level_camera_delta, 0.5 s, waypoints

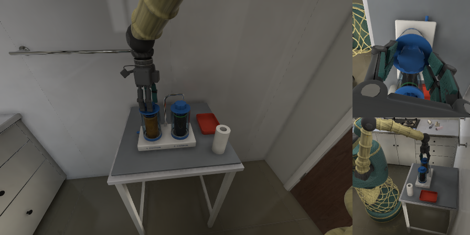R -112 278 490, -1 100 -1, 14 1 99, 62. Camera 508, 0 58 81, 100 0 0

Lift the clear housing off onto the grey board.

R499502499500560499500
